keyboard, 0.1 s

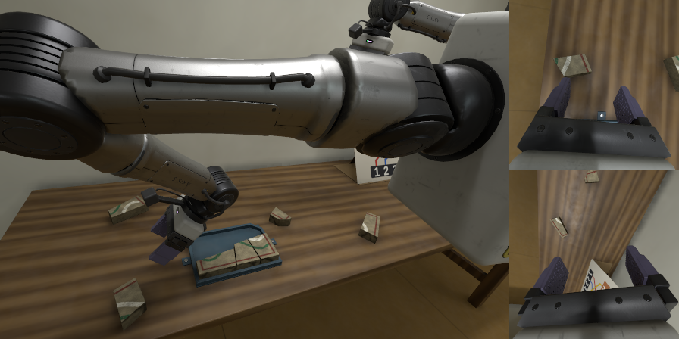R 304 69 753, -15 99 -1, -75 -11 65, 94. L -162 414 402, -64 74 -20, -30 0 95, 71. Base. Camera 536, 5 47 88, 99 -10 0

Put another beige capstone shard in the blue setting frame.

L> a7 f3 s6 e8 l5 x3
